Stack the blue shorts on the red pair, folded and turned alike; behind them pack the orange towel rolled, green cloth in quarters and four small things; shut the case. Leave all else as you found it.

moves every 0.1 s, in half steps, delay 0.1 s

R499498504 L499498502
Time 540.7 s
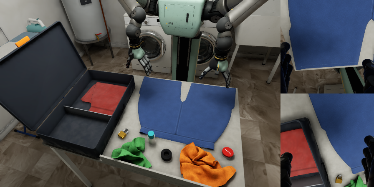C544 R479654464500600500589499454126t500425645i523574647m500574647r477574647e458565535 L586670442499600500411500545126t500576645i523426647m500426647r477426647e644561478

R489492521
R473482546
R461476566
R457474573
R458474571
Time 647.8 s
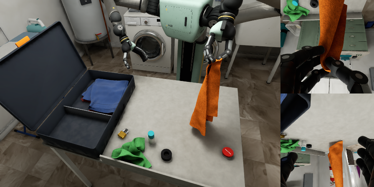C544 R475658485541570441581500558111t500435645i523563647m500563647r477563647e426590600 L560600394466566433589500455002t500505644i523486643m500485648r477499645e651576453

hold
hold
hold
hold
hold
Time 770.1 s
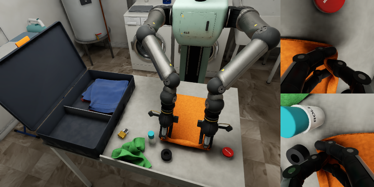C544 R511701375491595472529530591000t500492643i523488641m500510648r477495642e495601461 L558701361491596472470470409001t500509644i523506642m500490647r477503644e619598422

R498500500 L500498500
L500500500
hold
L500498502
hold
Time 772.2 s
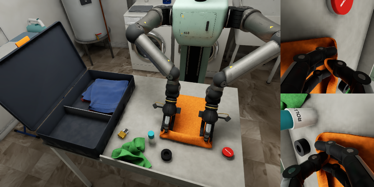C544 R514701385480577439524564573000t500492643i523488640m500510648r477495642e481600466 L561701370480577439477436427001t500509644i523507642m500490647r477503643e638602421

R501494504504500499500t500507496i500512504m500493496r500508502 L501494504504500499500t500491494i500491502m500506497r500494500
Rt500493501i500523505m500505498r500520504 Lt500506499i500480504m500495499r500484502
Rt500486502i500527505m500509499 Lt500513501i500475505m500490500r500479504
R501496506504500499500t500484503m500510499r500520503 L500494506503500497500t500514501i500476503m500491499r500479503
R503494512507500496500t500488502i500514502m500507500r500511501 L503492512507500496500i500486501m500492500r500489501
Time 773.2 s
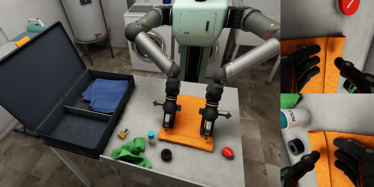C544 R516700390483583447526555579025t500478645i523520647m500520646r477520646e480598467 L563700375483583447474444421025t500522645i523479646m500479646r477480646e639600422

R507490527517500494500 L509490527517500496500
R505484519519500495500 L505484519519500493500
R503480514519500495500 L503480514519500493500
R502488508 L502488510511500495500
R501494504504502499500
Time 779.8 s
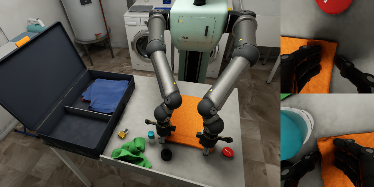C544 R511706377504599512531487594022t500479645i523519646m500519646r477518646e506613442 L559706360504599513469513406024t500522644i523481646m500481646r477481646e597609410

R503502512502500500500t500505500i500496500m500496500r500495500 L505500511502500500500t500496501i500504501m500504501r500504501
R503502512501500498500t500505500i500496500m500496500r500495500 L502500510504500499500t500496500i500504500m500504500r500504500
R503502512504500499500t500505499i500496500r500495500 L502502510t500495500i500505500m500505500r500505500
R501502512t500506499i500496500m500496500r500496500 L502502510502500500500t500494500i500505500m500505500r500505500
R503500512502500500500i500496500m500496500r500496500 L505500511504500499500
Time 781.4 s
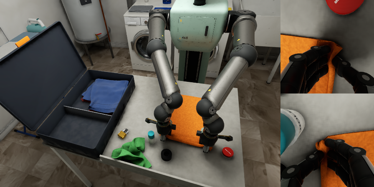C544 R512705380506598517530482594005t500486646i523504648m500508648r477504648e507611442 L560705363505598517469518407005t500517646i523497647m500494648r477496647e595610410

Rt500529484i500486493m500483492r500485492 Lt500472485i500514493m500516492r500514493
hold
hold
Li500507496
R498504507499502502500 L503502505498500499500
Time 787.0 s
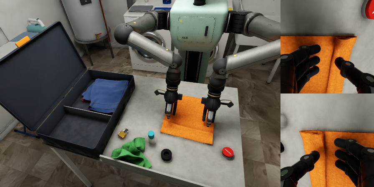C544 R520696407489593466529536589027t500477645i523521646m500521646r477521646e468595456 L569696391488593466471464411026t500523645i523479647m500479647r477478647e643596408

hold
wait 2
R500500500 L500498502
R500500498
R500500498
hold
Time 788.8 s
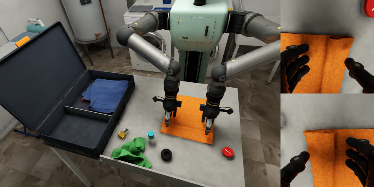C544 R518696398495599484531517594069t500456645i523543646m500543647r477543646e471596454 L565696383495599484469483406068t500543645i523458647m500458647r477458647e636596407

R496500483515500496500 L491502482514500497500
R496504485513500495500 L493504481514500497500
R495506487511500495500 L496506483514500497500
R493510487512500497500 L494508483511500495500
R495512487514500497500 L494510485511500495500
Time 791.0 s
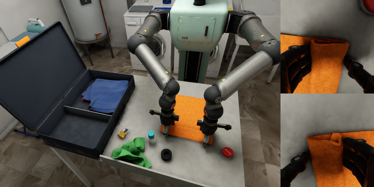C544 R516706390502600507531493595056t500461645i523535646m500535647r477535646e484605447 L562706374502600508469508405055t500538645i523465647m500465647r477464647e618604406

R498500499t500512500i500489500m500488500r500488500 L499498496t500489498i500506499m500506499r500506499
R497500497t500511500i500496500m500495500r500495500 L499496496t500479494i500511497m500511497r500512497
R497498497t500505500i500496500m500495500r500495500 L497496497t500473490i500516496m500515496r500516496
R497498497t500505500i500496500m500497500r500497500 L497498497t500479492m500513497
R497498497t500505498i500497499m500496499r500496499 L499498496t500491497i500508499m500508499
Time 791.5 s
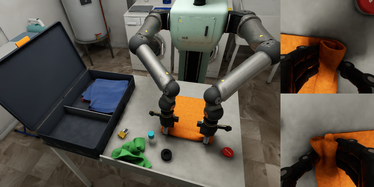C544 R516706389502600508531492595030t500475645i523523646m500523647r477523647e485605446 L562706373502600508469508405019t500517641i523480645m500479645r477480645e617604406

R499498496t500515495i500492498m500492498r500492498 L499498496t500501502i500503501m500504501r500502501
R499498496t500522491i500489497m500487496r500487496 L497498497t500504504i500500502m500502501r500500501
R500498498t500517493m500490497r500490497 L497498497t500505504i500499502m500501501r500499502
R497498497t500508498i500495499m500494499r500495499 Lt500504503
R497498497t500503500i500498500m500495499r500498500 L500498500t500503502
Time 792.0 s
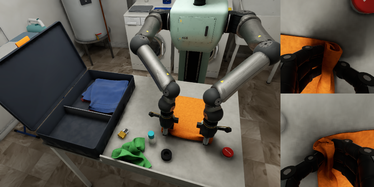C544 R515706387502600508531492595011t500488641i523514644m500516645r477513644e487606446 L561706371502600508469508405011t500513642i523485645m500484645r477485645e615604406

R497498497t500500501i500500501m500497500r500500501 L500498500t500503501
R499498496t500499501i500501501 Lt500502501
Rt500499501m500497500r500500501 Lt500502501m500500501
R498498500t500499501m500498500 Lt500502501i500500501
Rt500499501 Lr500500501
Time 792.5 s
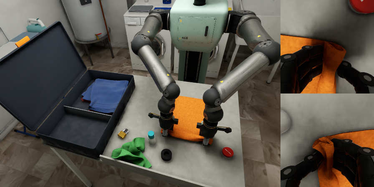C544 R515705385502600508531492595014t500485643i523515646m500516646r477514646e488606445 L561706371502600508469508405015t500517644i523485646m500484646r477484646e615604406

Rt500499501
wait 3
R500498502t500498500i500502501m500501500r500502500 L500496500t500502501i500499500m500499500r500499500
Rt500492500i500509501m500507500r500509500 L500496498t500508501i500492500m500492500r500492500
Rt500484500i500516501m500515500r500517500 L500496500t500515501i500484500m500485500r500485500
R499498504t500484500i500517500m500516500r500517500 L501498504t500516500i500483500m500484500r500484500
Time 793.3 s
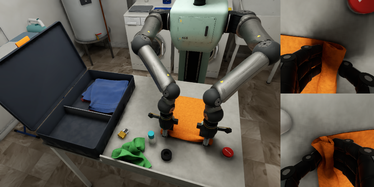C544 R514705385502600508531492595023t500479645i523519647m500519647r477519646e489606445 L561705370502600508469508405024t500521645i523481647m500480647r477480647e615604406

R501498506m500512500 L501498506
R501498506t500493500 L501498506
R501498506r500503500 L501498506
R500498506 L501498506
R500498508 L502498508
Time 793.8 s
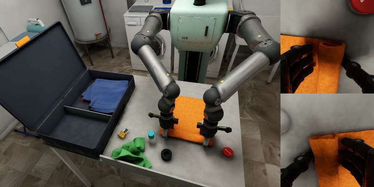C544 R515705386502600508531492595051t500465645i523534647m500533647r477533646e488606445 L561705371502600508469508405051t500535645i523466647m500466647r477467647e615604406

R502498508 L502498508
R502496510 L502496510
R502496510
R502496508 L502496508e494492501
R501494504 L500496506e492492502
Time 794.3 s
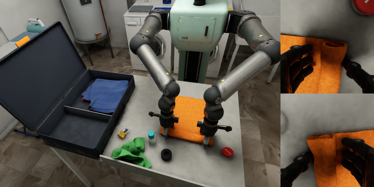C544 R515705387502600507531492595051t500465645i523534647m500534647r477534646e487605446 L562705372502600508469508405052t500536645i523466647m500466647r477467647e617604406

R499488502e512492497 L499488502e490498502
R498480500502500500500 L500480500502500500500
R500474500 L500474498
R499476502 L500476502
R499478502 L500478502
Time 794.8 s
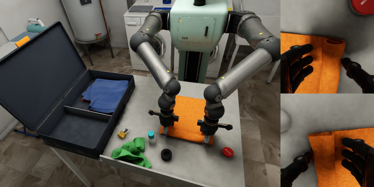C544 R515701387503600508531491595051t500465645i523534647m500534647r477534646e487602446 L562701372502600508469509405052t500536645i523466647m500466647r477467647e616601406

R499480502 L500480502
hold
R501496504
hold
hold
R500496502499488502500t500502500i500498500m500498500r500498500 L501494504499488502500t500498500i500502500m500502500r500502500
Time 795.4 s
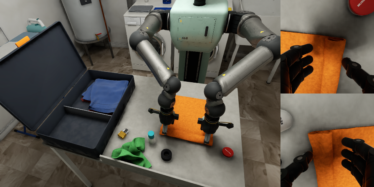C544 R515698387503600508531491595051t500465645i523534647m500534647r477534646e487600446 L562698372502600508469509405052t500536645i523466647m500466647r477467647e617599406

R500492502498476507500t500505500i500495500m500494500r500495500 L501492504497476505500t500495500i500506500m500505500r500506500
R500490502498470507500t500509500i500491500m500491500r500492500 L502492501498470507500t500491500i500509500m500509500r500509500
R500492502498470507500t500511500i500489500m500489500r500489500 L500492502496470507500t500489500i500511500m500511500
R500494502496470507500t500505500i500495500m500494500r500495500 L500492502496470507500t500495500i500506500m500505500r500506500
R500492502496470507500t500505500i500495500m500495500r500495500 L499494502498470509500t500494500i500505500m500505500r500505500
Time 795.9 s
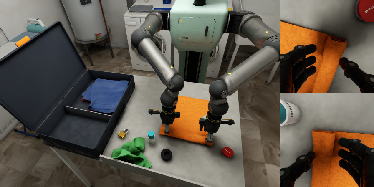C544 R515697387496600507511494599037t500471645i523527647m500526647r477527647e489597446 L562697372496600506489506401037t500529645i523474647m500474647r477474647e623600406

R500492502496470507500i500499500r500499500 L500494500498470509500t500496499i500502499m500502499r500503499
R500494500498470507500t500510497i500495499m500495498r500495499 L500494500496470507500t500490497i500506498m500506498r500505498
R500494500498470509500t500502500i500498500m500499500r500498500 L500494500496470507500t500498500i500501500m500502500r500501500
R500494500496472509500t500505498i500497499m500497499r500497499 L498494500498472507500t500496499i500503500m500502500r500503500
R500494500496470507500t500498501i500500501m500502500r500500501 L498494500498472507500t500502501i500499501m500499501r500499501
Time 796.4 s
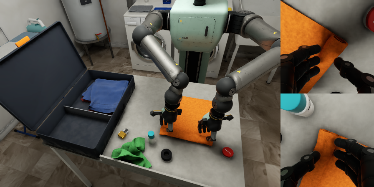C544 R515695386488599501484497599022t500479644i523521646m500519646r477521646e492594446 L561695371488599501517503401022t500520644i523480646m500480646r477480646e632602406

R498496500498470507500m500501500 L498496500496470507500
R498496499498470507500 L500496500496470507500
R500496498498470507500 L500494498496470507500
R500494498496470507500 L497494497496470507500
R498496499496470507500 L496496499498470507500
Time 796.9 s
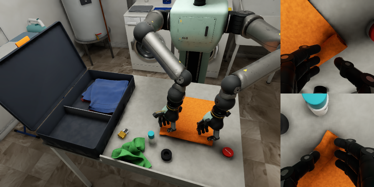C544 R515695385482598494457497590025t500478645i523521647m500520646r477521647e493590447 L561694370482598494543502410025t500522644i523480647m500479647r477479647e638605406

R498496499498472507500 L498498499498470507500e511502501
R498498499498470507500e498504499 L498496499496470507500
R498496499496470507500 L497496497496470507500
R497498497496470507500 L497498497496472507500
R497496497498470507500 L497498497496472507500
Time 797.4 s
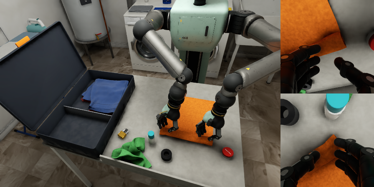C544 R514694384478596485434496575025t500478645i523521647m500520646r477521647e493588447 L560694369478597485566504425025t500522645i523480647m500479647r477479647e642606407

R499496496498470507500 L497496497496470509500
R497496497496472507500 L495496497498470509500
R497498495496470507500 L495498497498470507500
R497500497498470507500e490502502 L495498497496470507500
R497498495498472507500e482510503 L495498495496470507500
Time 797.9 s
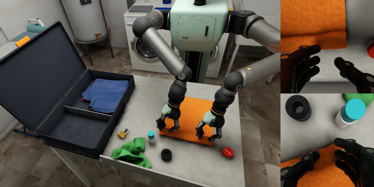C544 R514694382477594476416493554025t500478645i523521647m500520646r477521647e492585448 L560694367477594477584508446025t500522645i523480647m500479647r477479647e644608407

R497498495496472507500 L497498495496470507500
R497500495496470507500e480510503 L495498495496472507500
R497500497498470507500e474520503 L497498495498472507500
R497500497496472507500e472522503 L495498495496472507500
R496498493487480507500e476516504 L494498493487480507500
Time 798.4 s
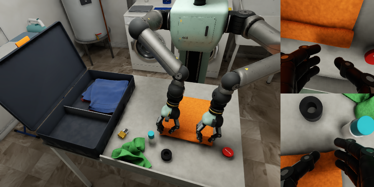C544 R513694379478592467405487529025t500478645i523521647m500520646r477521647e487587449 L559694365478592467595513471025t500522645i523480647m500479647r477479647e644611407

R496500491480490509500e486514502 L496500491477490508500
R495500487473496509500 L495502489473496509500
R496502483470500510500 L494502485471500509500
R494504483470500510500 L494502483470502510500
R495506487470500510500e502528493 L494506485470502510500
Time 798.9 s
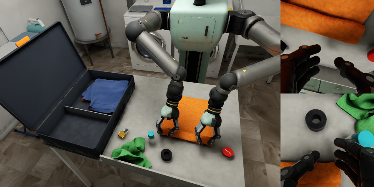C544 R512694375474582449404484522025t500478645i523521647m500520646r477521647e484590449 L557694361475582449596516478025t500522645i523480647m500479647r477479647e647614408

R496508493473500507500e492540494 L496508493473500509500
R498514499477500506500e496542493 L498514499475500508500
R499522502483500504500e498544492 L499522502483500506500
R501526504489500505500e493548498 L501526504489500505500
R500516502e492536500 L500514502
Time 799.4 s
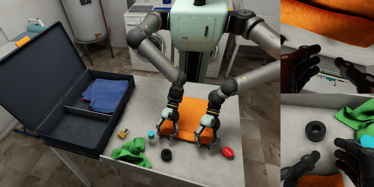C544 R511697373469566432405482526025t500478645i523521647m500520646r477521647e483599448 L556697358469567432595518474025t500522645i523480647m500479647r477479647e652620410

R499506502498500500500e496514501
hold
hold
hold
hold
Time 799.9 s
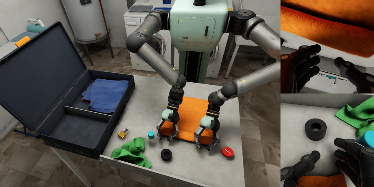C544 R511700373468565430405482527025t500478645i523521647m500520646r477521647e482603448 L556699358468564430595518474025t500522645i523480647m500479647r477479647e653621410

hold
L497498503
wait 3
R502500510 L502500510
R505500519 L505500519
R506500523 L506500523
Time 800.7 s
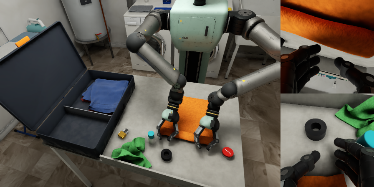C544 R511700373468564430405482527025t500478645i523521647m500520646r477521647e482603448 L556700358468564430595518474025t500522645i523480647m500479647r477479647e653622410

R506498523 L506498523
R506498523 L506498523e504494499
R506498523 L506498523
R506500523 L506498523
R506500525 L506498523
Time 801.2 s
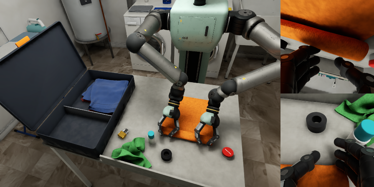C544 R513700379468564430405482527025t500478645i523521647m500520646r477521647e482603448 L558700364468564430595518473025t500522645i523480647m500479647r477479647e655621411

R508498525 L506498523
R508498523 L506498523
R506498523 L506498523
R505498521 L505498521
R504500515
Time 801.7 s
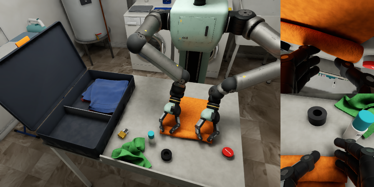C544 R515700384468564430405482527025t500478645i523521647m500520646r477521647e483604447 L560700370468564430595518474025t500522645i523479647m500479647r477479647e657622412

hold
L499498502
L499498502
R499496502 L499496502
R499486502 L500484502
R499474502500502498500 L500474502500502498500
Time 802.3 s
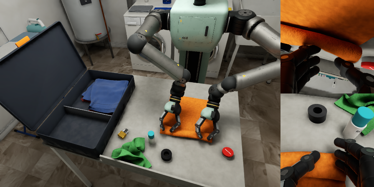C544 R516700386468564430405482527025t500478645i523521647m500520646r477521647e483604447 L560700371468564430595518474025t500522645i523479647m500479647r477479647e657622412

R499476502496508491500 L500478502496508491500
R500484502492514484500 L499484502494514483500
R499492502493518479500 L498490500492518477500e483480492
R498494500492522475500 L498492500492522475500e483476492
R498494500489522474500 L498496500489522474500e483480492
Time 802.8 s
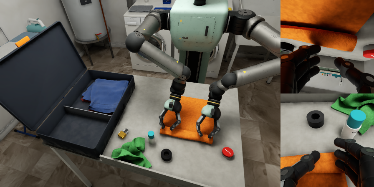C544 R516695386469565431407493536025t500478645i523521647m500520646r477521647e481603448 L561695371469565431593506464025t500522645i523479647m500479647r477479647e656618411

R500494500489522474500 L498494500489522474500
R498494499489522474500 L498494499491522473500
R498496499489522474500 L498496499491522473500
R498496499489522474500 L497494497489522474500
R498496499491522473500 L500496498489522474500
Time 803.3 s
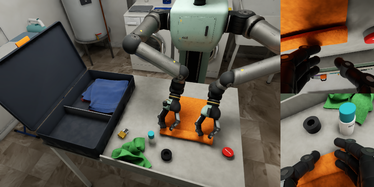C544 R515694385470566431418520554025t500478645i523521647m500520646r477521647e477606450 L560694370470566431582480446025t500522645i523479647m500479647r477479647e653613409

R500496498491522473500 L497496497491522473500
R499496496489522474500 L497496497491522473500
R497496495489522474500 L497496497489522474500e478478493
R497496497489522474500 L497496495489522474500
R497496497489522474500 L497496495491522473500
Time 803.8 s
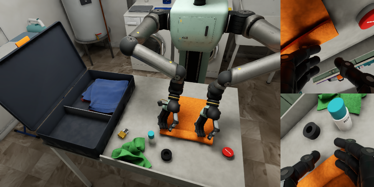C544 R515694383472567431439543566025t500478645i523521647m500520646r477521647e472609452 L560694369472567431561457434025t500522645i523479647m500479647r477479647e648609408

R497498495491522473500 L499496494491522473500
R498498492491522473500 L496496493489522474500
R498496492489522474500 L496496491489522474500
R498496492489522474500 L498498492491522473500
R496498493490522476500 L496498493492522475500
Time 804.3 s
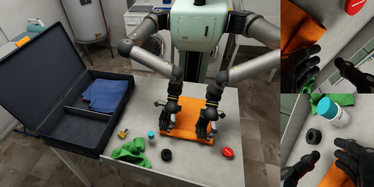C544 R514693381474567430467562571025t500478645i523521647m500520646r477521647e468613454 L559693366474567430533438429025t500522645i523479647m500479647r477479647e643604407

R496498493489522474500 L496496491489522474500
R496498493491522473500 L496498491489522474500e475480498
R496498491491522473500 L496498491491522473500
R498498490489522474500 L496496491491522473500
R498498490489522474500 L496498491489522474500e488496501
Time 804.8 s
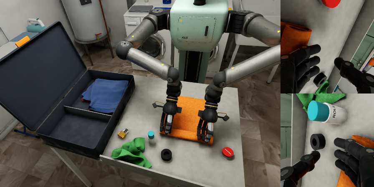C544 R513693378476567430499572569025t500478645i523521647m500520646r477521647e465618457 L558693363476567429502427431025t500522645i523479647m500479647r477479647e638599407

R498496490490520476500e493510506 L495498489490522476500e498510499
R499498494494514485500 L499498494494514485500e500510498
hold
L500498502500500500500
hold
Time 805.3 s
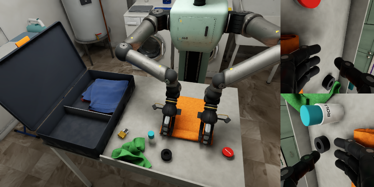C544 R512693376476566429521575563025t500478645i523521647m500520646r477521647e464620458 L557693361477566429479425437025t500522645i523479647m500479647r477479647e637599407

hold
hold
R500506500 L500506502
R498516500 L500516500
R498520500 L498520500
R500518500 L499520502
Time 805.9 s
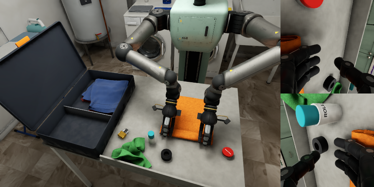C544 R512696376476566429520575563025t500478645i523521647m500521646r477521647e464621458 L557696361477566429480425437025t500522645i523479647m500479647r477479647e636601406

R501516506 L501518506
R503514514 L505514511
R507508519 L506508517
R507504521 L505502521
R506502523 L506500523
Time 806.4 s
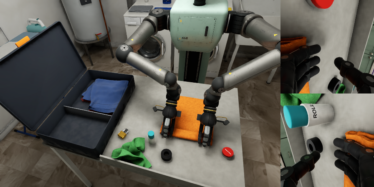C544 R513699378476566429520575563025t500478645i523520647m500520646r477520647e464623458 L558700363477566429480425437025t500522645i523479647m500479647r477479647e636603406

R506500523i500501499 L505498521
R506500523r500501499 L506498523
R506498523i500502500m500502501 L506498523
R508498523 L508498523
R508500523r500502500 L507498521
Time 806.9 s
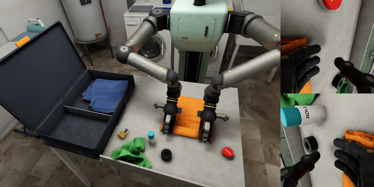C544 R514700383476566429520575563025t500478645i523520646m500520646r477520646e464625459 L559700369477566429480425437025t500522645i523479647m500479647r477479647e637604406

R508500523 L505498521
R507498521i500502500r500502501 L506498523
R507498521 L505498521
R508500523r500502501 L506498523
R506500523 L506498523
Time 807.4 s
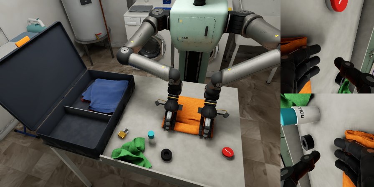C544 R516700389476566429520575563026t500478645i523521646m500521647r477521646e464627459 L561700374477566429480425437025t500522645i523479647m500479647r477479647e638605406

R505498521 L505500521e494498501
R506498515 L503500514
Ri500501501 L501498506
hold
hold
